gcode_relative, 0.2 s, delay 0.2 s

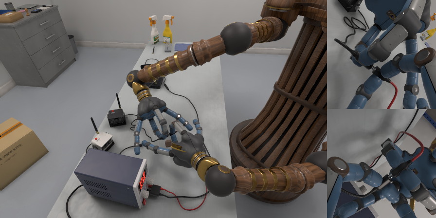R 834 -149 86, 10 87 -47, 4 47 88, 6, tips 0 -12 161, 116 0 177, 0 13 162, -116 0 177. L 795 -157 89, -13 -96 -26, -4 -26 97, 6, tips 0 12 161, 115 0 177, 0 -13 162, -115 0 177. Camera 1087 236 654, -41 -62 -67, -82 57 -4

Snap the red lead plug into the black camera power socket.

T1 G91 G1 X0.0 Y0.0 Z0.0 A0.0 B0.0 C0.0 S0.0
T2 G91 G1 X3.7 Y-1.0 Z-0.1 A0.0 B0.0 C0.0 S0.0
